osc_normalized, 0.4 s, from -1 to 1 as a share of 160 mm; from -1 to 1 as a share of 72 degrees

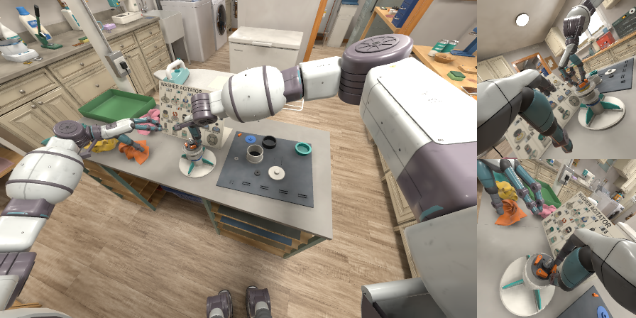R 698 130 163, -3 4 -100, 91 41 -1, 11, tips 22 36 153, 23 79 155, 9 55 83. L 717 345 175, 22 -55 -80, -31 74 -60, 119, tips 21 14 152, 30 -130 154, 6 -130 154. Base. Head -6 52. Camera 149 -8 700, 61 -7 -79, -11 -99 0

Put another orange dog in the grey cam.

[0.000, 0.000, 0.000, 0.000, 0.000, 0.000, 0.79, 0.000, -0.020, 0.000, 0.000, 0.026, 0.001, 0.000, 0.000, 0.000, 0.000, 0.000, 0.000, 0.000, 0.000, 0.000, -1.00, 0.000, 0.000, 0.000, 0.000, 0.000, 0.000, 0.000, 0.000, 0.000, 0.000, 0.000, 0.000, 0.000, 0.000]
